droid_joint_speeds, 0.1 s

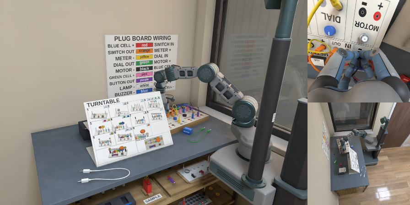R joints 31 -60 45 64 0 71 -36, 634 154 63, 1 1 -100, 41 91 1, 5, tips 0 -10 156, 13 0 157, 0 14 157, -12 0 157. Torso joints 555. Base. Camera -468 866 610, 81 -49 -33, -51 -86 2

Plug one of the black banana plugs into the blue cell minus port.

[-0.01, 0.01, -0.01, -0.01, 0.00, 0.02, 0.00, 1.00, 0.000, -0.014, 0.014, 0.019, 0.000, 0.019, 0.000, 0.017, 0.023, -0.018, 0.000, 0.024, -0.001, 0.000, 0.000, 0.00]
